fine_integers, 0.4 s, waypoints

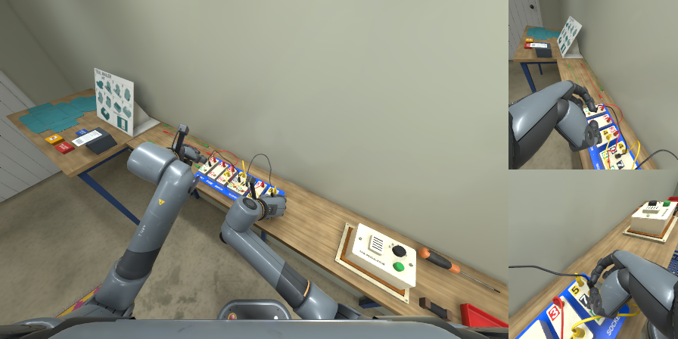R 487 -68 67, 72 5 -69, -11 -98 -18, 0, tips 16 36 108, 25 56 110, 6 45 62, -14 44 56. L 545 177 227, 46 -55 -70, -64 -75 16, 7, tips 17 -30 108, 25 -63 109, 6 -44 75, -13 -40 67. Base. Head 0 48. Camera 129 0 622, 67 0 -74, 0 -100 0
48672,-6765,6720,-27684,2535,-11745,0,1634,3598,10813,2474,5630,11041,560,4537,6234,-1363,4358,5617,54464,17738,22736,24405,-8149,9267,680,1732,-3001,10768,2539,-6258,10852,560,-4403,7465,-1312,-4046,6678,0,0,0,-15,8361

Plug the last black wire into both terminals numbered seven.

48683,-6755,6409,-27683,2527,-11742,0,1937,4918,10102,2378,4261,10192,560,4531,6206,-1365,4355,5625,54463,17738,22739,24404,-8148,9268,679,1727,-2960,10712,2513,-6305,10856,560,-4345,7417,-1323,-4045,6688,-3,0,-4,-17,8363
